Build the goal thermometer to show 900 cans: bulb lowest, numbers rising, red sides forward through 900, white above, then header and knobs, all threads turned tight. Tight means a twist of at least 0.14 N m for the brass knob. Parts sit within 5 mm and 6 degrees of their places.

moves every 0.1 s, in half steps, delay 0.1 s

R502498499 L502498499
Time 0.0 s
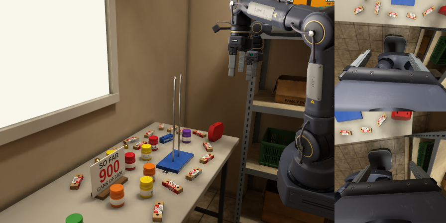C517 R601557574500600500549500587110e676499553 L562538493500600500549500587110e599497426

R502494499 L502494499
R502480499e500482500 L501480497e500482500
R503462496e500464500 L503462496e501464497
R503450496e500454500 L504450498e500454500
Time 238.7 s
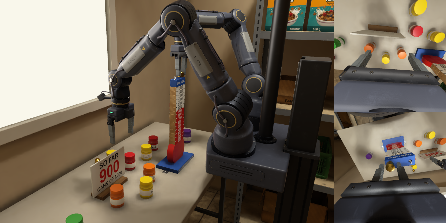C517 R514550551500600500454500411036e579492594 L456602493500600500546500589107e508492463

R504498498500386500500
R502498499500392500479
R503500501500432500500
R503500501500476500500
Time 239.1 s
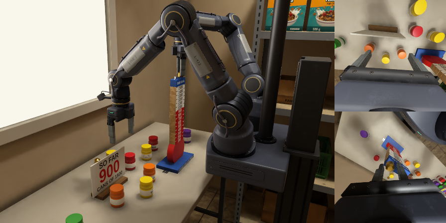C517 R514550550500600500534500406036e575496599 L456602493500600500546500589107e508492463

hold
hold
hold
R503498501500508500500
R503498501500546500500
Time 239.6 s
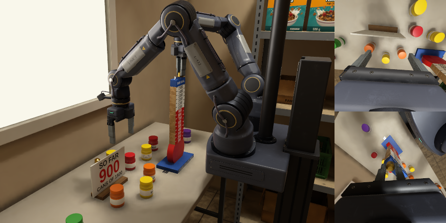C517 R514550550500600500544500410025e575497600 L456602493500600500546500589107e508492463

R503498501500588500500
R503498501500610500500
R503498501500616500500e516482477
R503498501500614500500
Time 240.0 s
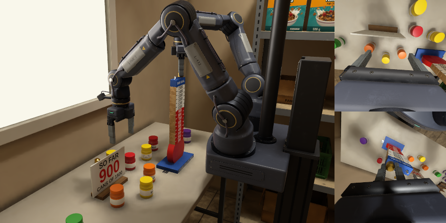C517 R514550551500600500492500400025e578493596 L456602493500600500546500589107e508492463

R502498499500616500500
R502498499500616500500
R502498499500614500500
R502498499500614500500
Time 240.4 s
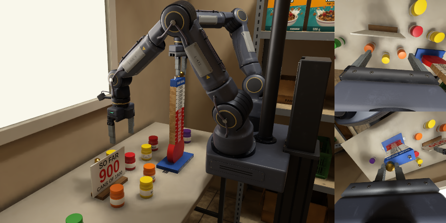C517 R514550551500600500421500439025e581490591 L456602493500600500546500589107e508492463

R502498499500614500500
R502498499500616500500
R502498499500614500500
R502498499500614500500
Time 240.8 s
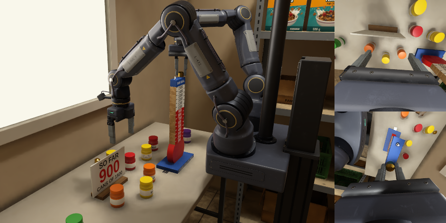C517 R514550551500600500402500518025e584487587 L456602493500600500546500589107e508492463

R502498499500614500500
R502498499500614500500
R502498499500616500500
R502498499500614500500
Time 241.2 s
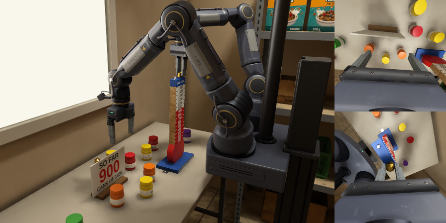C517 R514550551500600500447500585025e585485583 L456602493500600500546500589107e508492463

R502498499500614500500
R502498499500614500500
R502498499500614500500
R500498500500612500500e500498496
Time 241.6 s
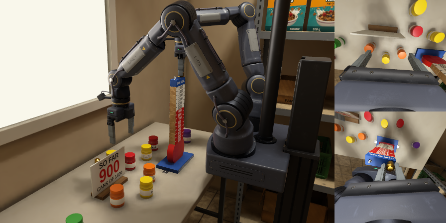C517 R514550551500600500529500596025e587484580 L456602493500600500546500589107e508492463

R500498500500612500500
R500498500500614500500
R503498501500616500500
R503498501500614500500
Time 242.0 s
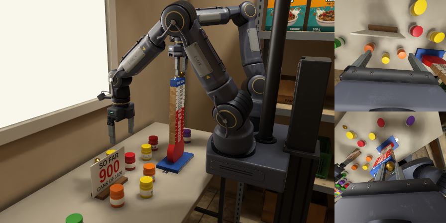C517 R514550550500600500590500543025e587483579 L456602493500600500546500589107e508492463

R503498501500614500500
R503498501500614500500
R503498501500606500500
R503498501500568500500
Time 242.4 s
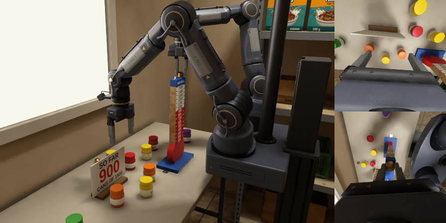C517 R514550550500600500593500462025e588482576 L456602493500600500546500589107e508492463

hold
hold
hold
R503498501500500500511
hold
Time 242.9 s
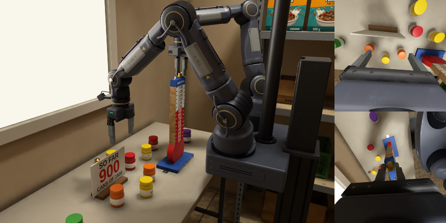C517 R514550550500600500577500436025e588482575 L456602493500600500546500589107e508492463

hold
hold
R502500499500474500500
R502500499500430500500
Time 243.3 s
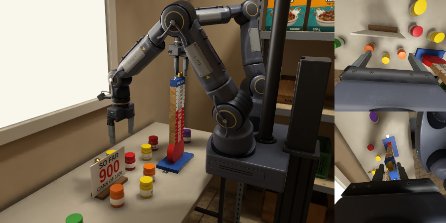C517 R514550551500600500577500436036e588482575 L456602493500600500546500589107e508492463

R502500499500398500500
R504498500500388500500
R504498500500386500500
R504498498500386500500
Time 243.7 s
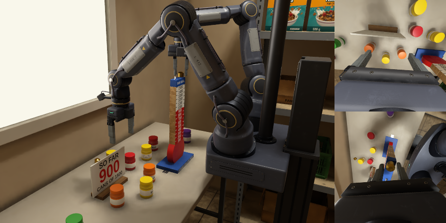C517 R514550551500600500600500495036e587483577 L456602493500600500546500589107e508492463

R502500499500384500500
R502500499500386500500
R503500501500386500500
R503498501500386500500
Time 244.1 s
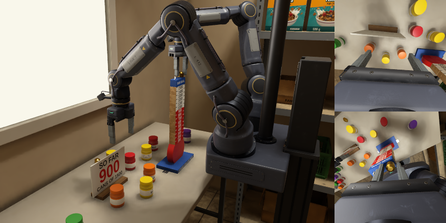C517 R514550551500600500570500571036e587483579 L456602493500600500546500589107e508492463

R503498501500386500500e491508519
R502500499500384500500
R502500499500386500500
R504498498500386500500
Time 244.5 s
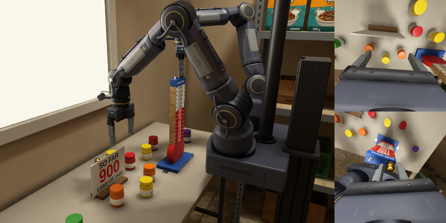C517 R514550551500600500494500600036e586485582 L456602493500600500546500589107e508492463

R504498498500386500500
R503500501500388500500
R503500501500388500500
R502498499500388500500
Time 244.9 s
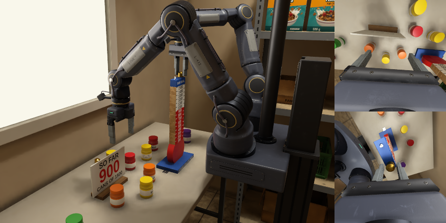C517 R514550551500600500422500562036e584486585 L456602493500600500546500589107e508492463

R502498499500386500500
R503498501500384500500
R504500500500384500500
R504500498500384500500e487516524
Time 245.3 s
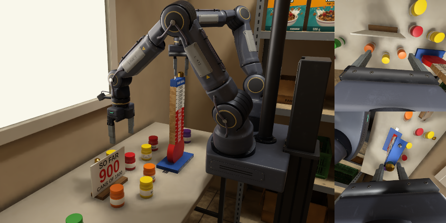C517 R514550551500600500401500485036e583488588 L456602493500600500546500589107e508492463

R502500499500386500500
R500498500500386500500
R502498499500384500500
R504498500498384501500
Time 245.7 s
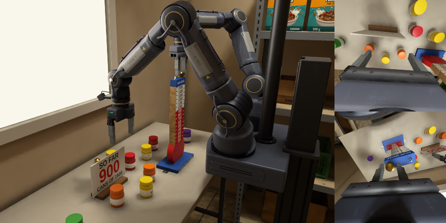C517 R514550551500600500445501416036e580491593 L456602493500600500546500589107e508492463

R504500500498386501500e481524531
R503500501500386500500
R502500499500410500479
R502498499500456500500
